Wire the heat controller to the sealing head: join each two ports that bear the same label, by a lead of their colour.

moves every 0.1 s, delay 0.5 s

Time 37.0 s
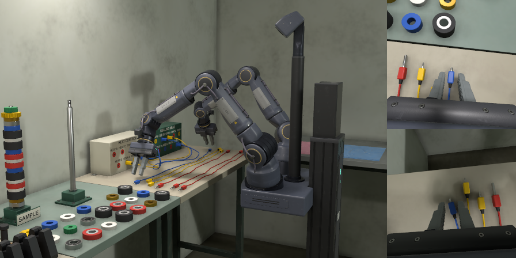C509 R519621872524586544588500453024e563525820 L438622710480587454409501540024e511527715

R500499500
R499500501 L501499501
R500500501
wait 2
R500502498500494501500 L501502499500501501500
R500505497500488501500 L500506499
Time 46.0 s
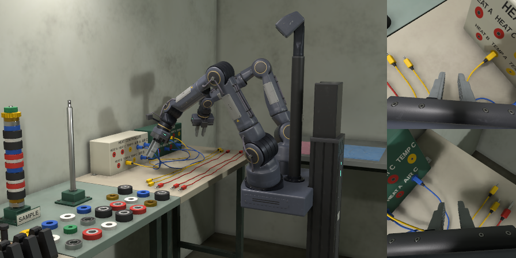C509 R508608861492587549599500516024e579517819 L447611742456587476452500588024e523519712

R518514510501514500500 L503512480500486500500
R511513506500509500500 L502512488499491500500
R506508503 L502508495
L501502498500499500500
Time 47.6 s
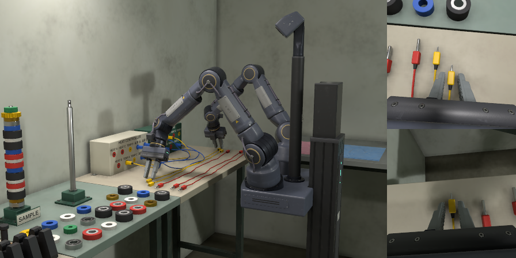C509 R531627877523586545589500455024e568524823 L450628715478587455410501544024e515525716

hold
hold
hold
hold
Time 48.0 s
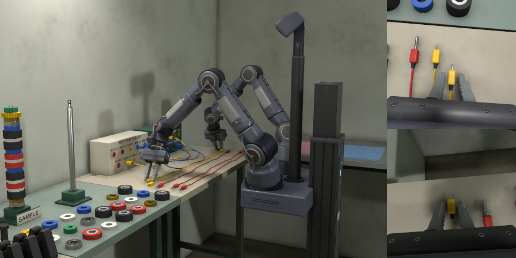C509 R531629877523586545589500455024e568524823 L450629715478587455410500544024e515525716

hold
hold
R499488499500496500500 L500488502500504500500
R497478499500490500500 L499478506500510500500
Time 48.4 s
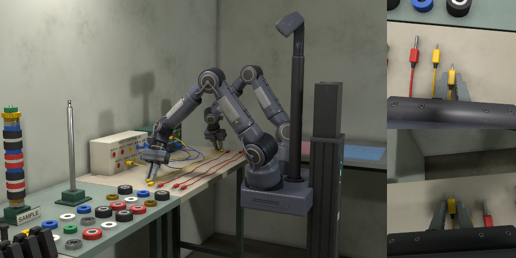C509 R531629877523586545589500455013e568524823 L450629715478587455410500544013e515525716

R491475498500482500500 L499475516500518500500
R485479498500476500500 L498480526500524500500
R478483498500473500500 L496486535500527500500
R473486497500471500500 L495490540500529500500
R471488497500470500500 L494492543500530500500e500500496
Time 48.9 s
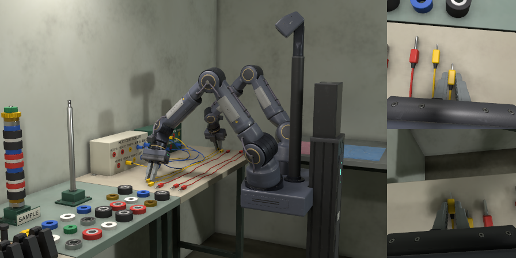C509 R530625877521586546591500460013e572521823 L450626716476587456413500548013e518522714

R470488496499470500500 L495493544500530500500
R471488496500471500500 L495493542501529500500
R471488496500471501500 L495493543501529500500
R472488496500471501500 L495495542500529500500
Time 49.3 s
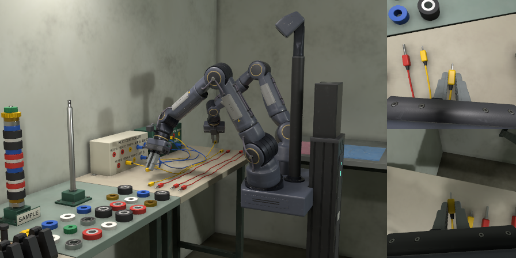C509 R523617876503586550600499495013e579518823 L448618728462587468435500576013e522520711

R472488497500471500500 L495497542500529500500
R472489497500472500500 L496502539501528500500
R474490497500474500500 L496506534501526501500
R477492498500477500500 L494511529500523501500
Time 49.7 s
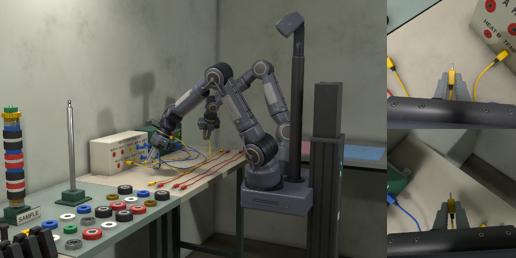C509 R509612874481587546592499539013e583518827 L445615747452587488475500597013e521520710

R481497500500481500500 L493513522500518500500
R484501503500486500500 L491512515500513500500
R488504504500491500500 L491508508501508500500
R493503502 L494504504501505500500
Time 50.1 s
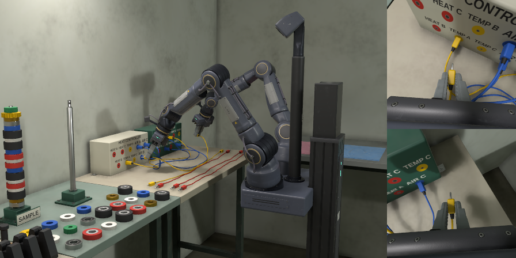C509 R496607873463587534568500574013e585521833 L443615765451587509518500598013e516524711

R498501500 L499501501500502500500
hold
L501499499
hold
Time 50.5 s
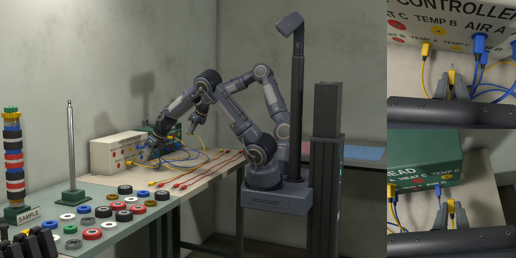C509 R488607873456587523547500588013e582525839 L439620774454587521542500591013e509529711

hold
R501499499500499500500 L500499499
hold
R501499500
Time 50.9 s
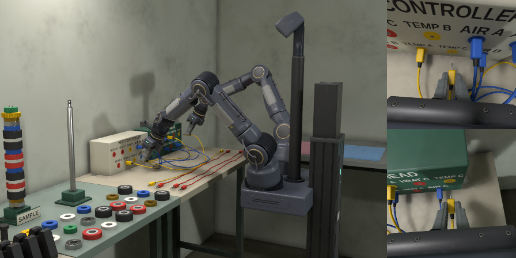C509 R487608874456587523545500589013e582525839 L438621775455587522544500590013e508529711

L501500499
hold
hold
hold
R497499501 L496499501
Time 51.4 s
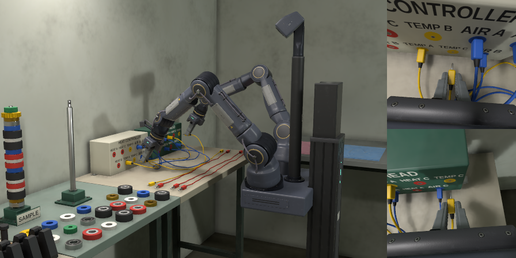C509 R487608874456587522544500590013e582525839 L438621775455587522544500590013e508530711

R492499503500501501500 L492499503
R490499505 L490500505
R490499505 L490499505
R491498505 L491498505
R491498504 L491499504
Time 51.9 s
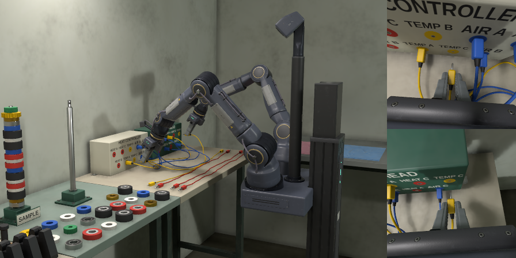C509 R487608874456587522544500590013e581526840 L438622774455587522544500590013e508530711

R491499504 L490499504
R490499505 L490499505
R487499506 L488499506500499501500
R487499507 L487499506
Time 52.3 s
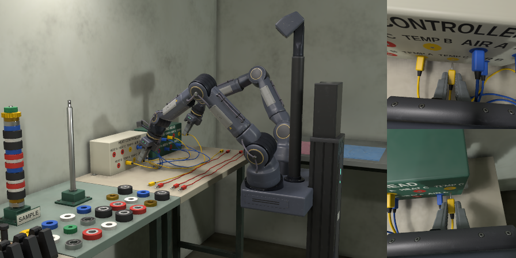C509 R482607876455587522545500589013e578528841 L433622777455587522544500590013e505533713

R488500506 L489499505
R491499505 L491499504
hold
hold
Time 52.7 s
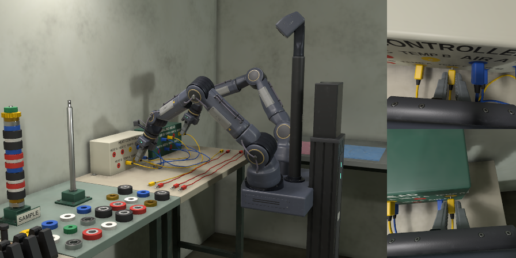C509 R479607878457588522545500589013e574530842 L430622778456587521544500590013e503535715

hold
R496499501 L497499501
R501499499 L501499499
R503499498 L502499498
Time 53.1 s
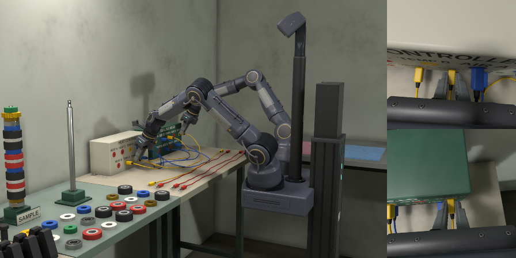C509 R479607878457588521545500589013e573531842 L429622779457588521544500590013e502536715

hold
hold
hold
hold
L502498498
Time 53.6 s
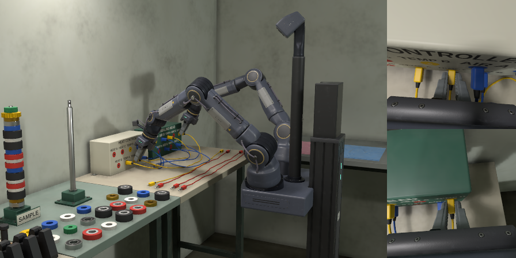C509 R479607878456587522545500589013e575530842 L429622779455587522544500590013e503535715

L503498498
hold
hold
R502498499500500500510 L503498498500500500510
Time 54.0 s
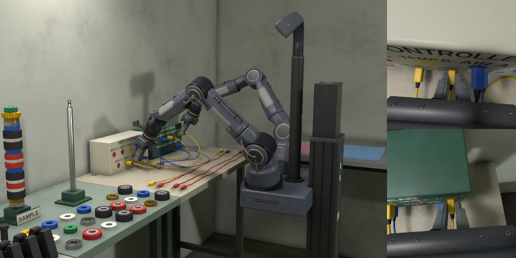C509 R479607878455586523545500589013e575530841 L429622779455587522544500590013e503535714

R501498499500500500504 L503498498500500500504
L502498498
hold
hold
R502499499 L502498499
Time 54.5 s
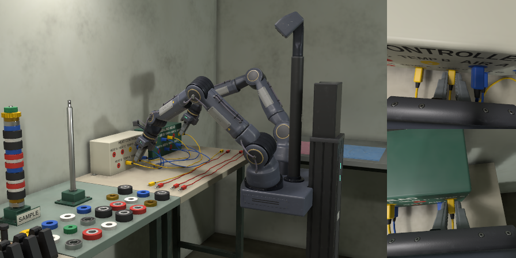C509 R479607878455586523545500589013e575529841 L429622779455586522544500590013e504534714

R511493495500501500500 L511492495500499500500
R522487490500504500500 L521486488500497500500
R531487486500512500500 L527483477500489500500e523478490
R536493485500520500500 L527484466500479500500e528476492
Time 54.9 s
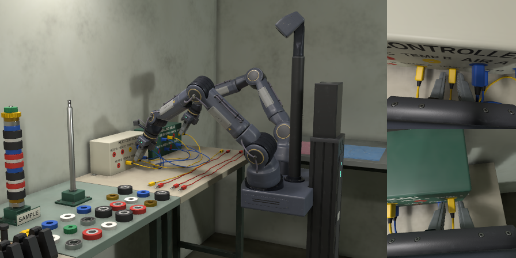C509 R479607878455586523545500589017e575530841 L430621778455586522544500590017e504534714

R536501487500526500500e511484478 L521489456500473500500
R534508492500529500507 L513496451500471500507
R532512494500531499500 L509500448500469500500
R532512494500532500500 L509502447500468500500
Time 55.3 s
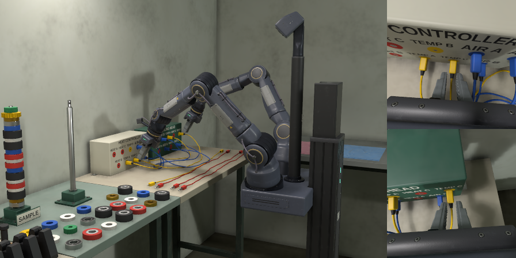C509 R489603874458586528556500583017e582524837 L439616771452586516532500595017e510528711

R533512493500532500500 L510503447500468500500
R533511493500531500500 L510503448500469499500
R533511494500531500500 L510503448500470499500
R533512494499531500500 L510503448500469500500
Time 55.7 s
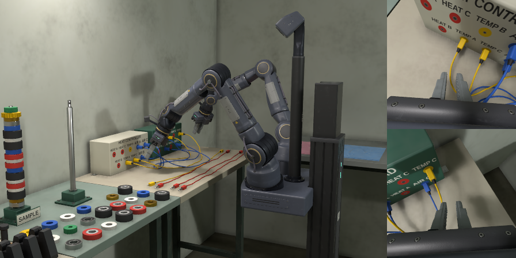C509 R502606871472586542583500556022e585518827 L444614752450586497494500600017e521520708

R532512493499531500500 L510503449499470500500
R530511494500529500500 L510503452499471500500
R526511494500525500500 L508504459500475500500
R521511495500520500500 L507506467500480500500
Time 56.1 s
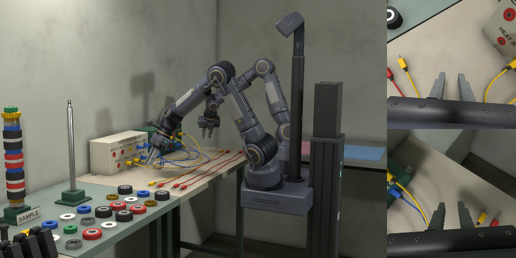C509 R516611868494586550599500512024e582516822 L448616729457587475449500586024e524518706

R516512497500515500500 L505510477500485500500
R511513498500510500500 L504511486500490500500
R505508499 L502507495
R502502499500501500500 L501502499
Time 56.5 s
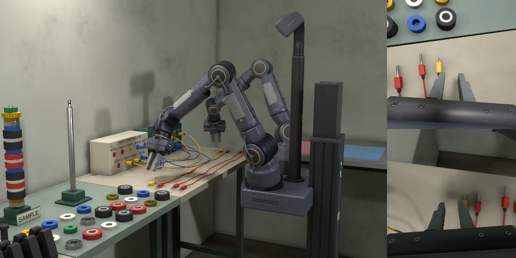C509 R529617866515587548595500470024e579517819 L452617709471587459418500557024e524518705

hold
R501499500
hold
hold
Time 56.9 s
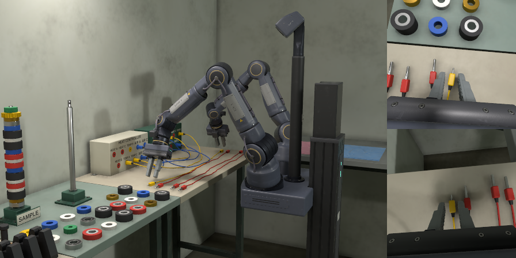C509 R533622865522587545589500455024e575518819 L454622702478587455410500543024e522519706

L500499501
L500499502
hold
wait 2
R500507499 L501507501500506500500
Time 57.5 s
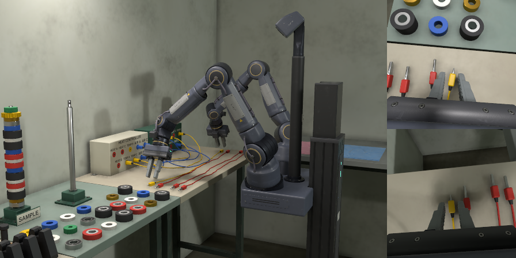C509 R534621865523587545589500455024e575518819 L454622702478587455410500544024e522520706

R500514499500499500500 L501514502500511500500
R500515500 L501516502500508500500
R501513500 L501514501
R501508500 L501508500
hold
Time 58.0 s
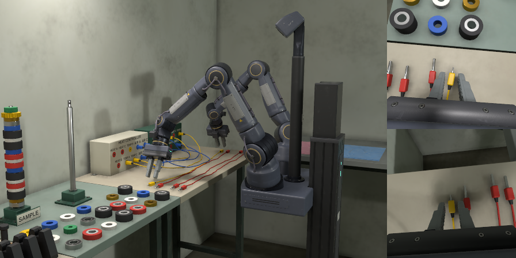C509 R533622865522587545589500455024e574519819 L454622703478587455411500545024e521520706

hold
R501500500500500500476 L501499499500500500476
hold
hold
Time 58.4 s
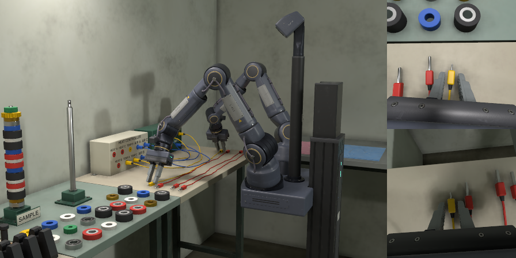C509 R533628864522586545590500455024e571521819 L454629704474587458415500553024e519521708

hold
hold
hold
hold
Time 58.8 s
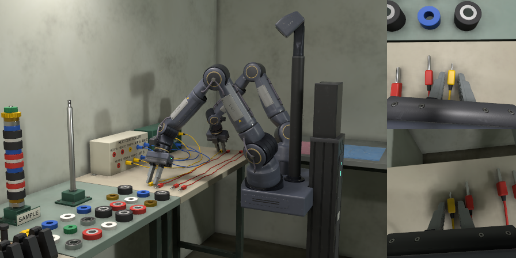C509 R533629865523586545589500455024e570521819 L454629703474587458415500553024e519521708

hold
R498488498500496500500 L500489503500504500500
R492477494500491500500 L499479507500509500500
R482473486500484501500 L498475515500515501500
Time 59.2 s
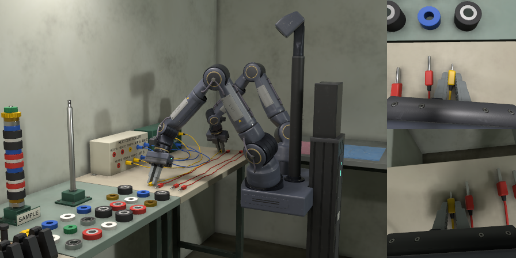C509 R533629865523586545589500455013e570521819 L454629703474587458415500553013e519521708

R470474479500478500500 L495478525500520501500
R463477475500476500500 L493483532500522500500
R458480472500475500500 L491487536500523500500
R458483471500475500500 L492489538500523500500
R458484471500475500500 L492489538500523500500
